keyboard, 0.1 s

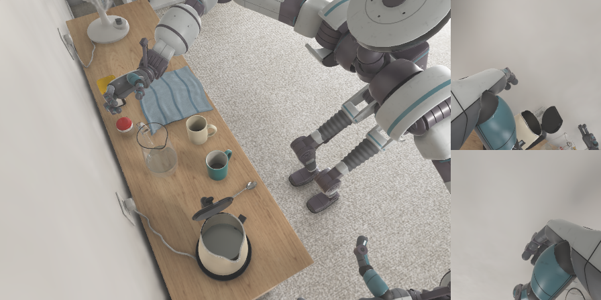R -291 683 575, 34 -34 -88, -91 11 -40, 50, tips 22 23 153, 30 93 154, 5 93 154. L 225 697 116, -63 17 76, 77 0 63, 119, tips 21 44 130, 30 -160 131, 6 -160 132. Camera 1011, 0 86 51, 100 0 0

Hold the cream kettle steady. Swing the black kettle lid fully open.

R> a11 f7 w13 k1 e2 l1
